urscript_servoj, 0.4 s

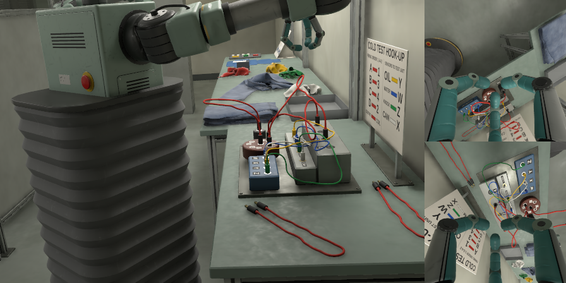R joints 110 58 -88 108 137 -122 15, 487 -322 418, 21 -3 -98, 22 98 1, 23, tips 0 -19 132, 17 9 133, -17 9 132. L joints 109 57 -87 116 133 -119 -41, 473 293 407, 25 4 -97, 74 64 22, 22, tips 0 19 133, 17 -9 133, -16 -10 133. Torso joints 493. Base. Camera -647 -985 561, 70 65 -29, 66 -75 -8
servoj([1.9185, 1.0055, -1.5355, 1.8856, 2.3970, -2.1261, 0.2642]) # right
rq_move(215) # right
set_thumb([0.000, -0.019, 0.132]) # right
set_index([0.017, 0.009, 0.133]) # right
set_middle([-0.017, 0.009, 0.132]) # right
servoj([1.8958, 0.9909, -1.5212, 2.0271, 2.3295, -2.0763, -0.7112]) # left
rq_move(215) # left
set_thumb([0.000, 0.019, 0.133]) # left
set_index([0.017, -0.009, 0.133]) # left
set_middle([-0.016, -0.010, 0.133]) # left
set_torso([0.493])
set_base([0.000, 0.000, 0.0000])

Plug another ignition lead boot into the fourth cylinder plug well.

servoj([1.8628, 1.0343, -1.5410, 1.4673, 2.4367, -2.2365, -0.0037]) # right
rq_move(214) # right
set_thumb([0.000, -0.019, 0.133]) # right
set_index([0.017, 0.010, 0.133]) # right
servoj([1.8953, 0.9910, -1.5209, 2.0261, 2.3295, -2.0760, -0.7121]) # left
rq_move(214) # left
set_middle([-0.017, -0.010, 0.133]) # left
set_base([0.000, 0.000, 0.0002])
